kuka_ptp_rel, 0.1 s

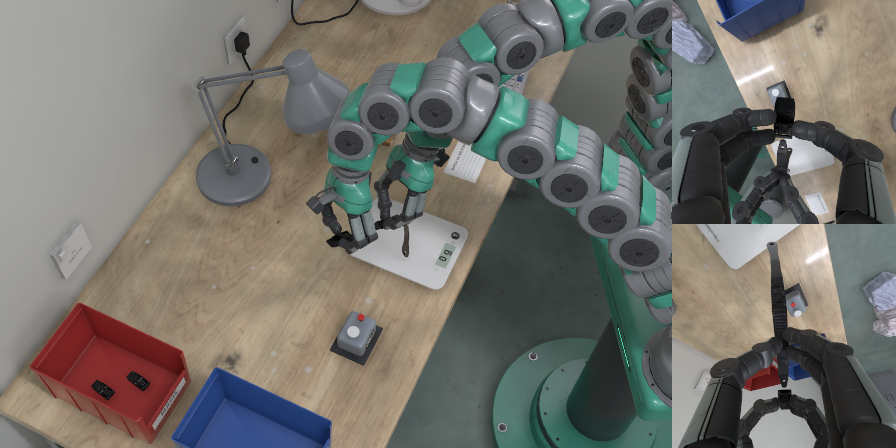R joints -16 5 -1 22 11 19 -113, 602 -6 288, 29 22 -93, -58 82 1, 1, tips 0 -10 145, 12 7 147, -12 8 147. L joints -8 14 -7 7 -1 36 143, 690 51 311, 10 19 -98, 58 -81 -10, 15, tips 0 16 129, 12 -16 130, -12 -16 131. Camera 728 848 1502, -2 -57 -82, -100 5 -1

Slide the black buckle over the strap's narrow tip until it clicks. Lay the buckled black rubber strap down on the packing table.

R: GRIP(0.0)
L: PTP_REL {A1 -0.12, A2 -0.09, A3 -0.05, A4 0.17, A5 0.13, A6 -0.13, A7 0.18}
L: GRIP(0.6)
